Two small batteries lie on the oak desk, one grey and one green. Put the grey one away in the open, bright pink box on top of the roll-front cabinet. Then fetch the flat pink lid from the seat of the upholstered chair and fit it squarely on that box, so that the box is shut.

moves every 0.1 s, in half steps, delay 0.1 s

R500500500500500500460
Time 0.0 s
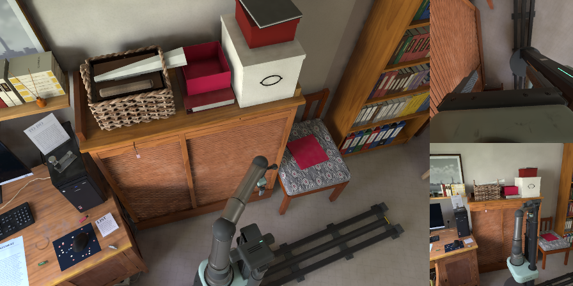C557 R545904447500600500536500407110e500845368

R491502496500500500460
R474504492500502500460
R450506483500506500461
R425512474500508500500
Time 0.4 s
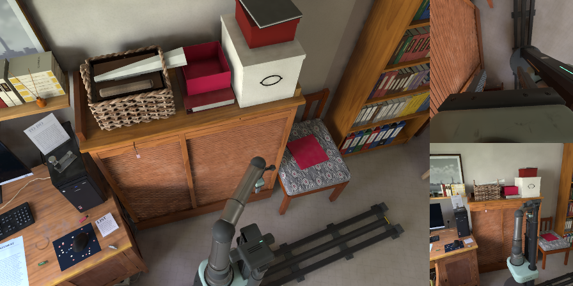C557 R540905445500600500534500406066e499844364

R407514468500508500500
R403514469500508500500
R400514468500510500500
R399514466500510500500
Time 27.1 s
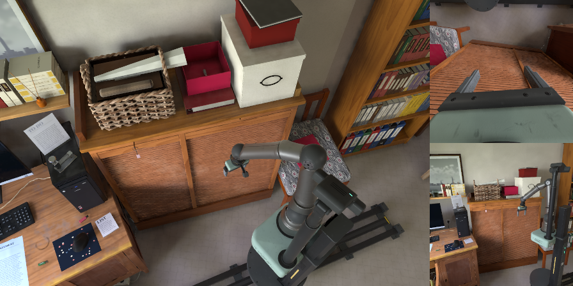C557 R523881459494599512411500455100e595772416

B480438499
B480436500
B480434500
B479433500
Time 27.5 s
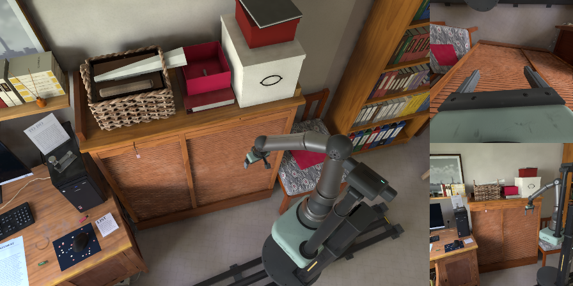C557 R551880470494599512411500455100e623772426

B478432500
B478431500
B478430500
B478430500
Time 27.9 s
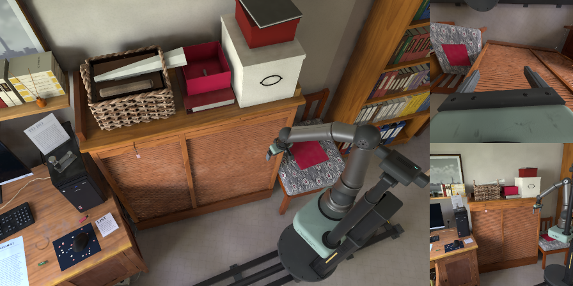C557 R584881483494599512411500455100e653772438

B478430500
B478431500
B479432499
B479433499
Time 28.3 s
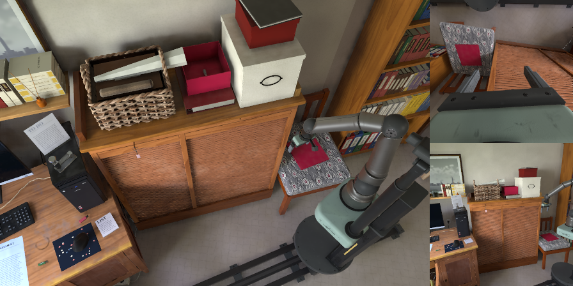C557 R611880493494599512411500455100e683772450

B479435500
B480436500
B481438500
B482441500
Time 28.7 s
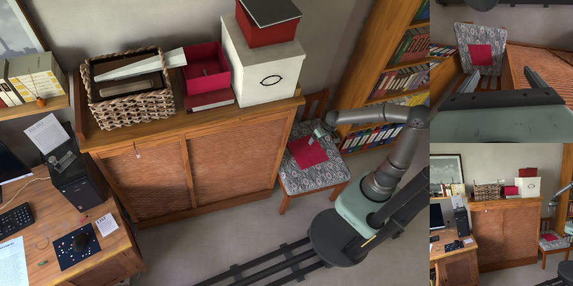C557 R639881504494599512410500455100e711772460

B482444500
B483447500
B485450500
B486454500
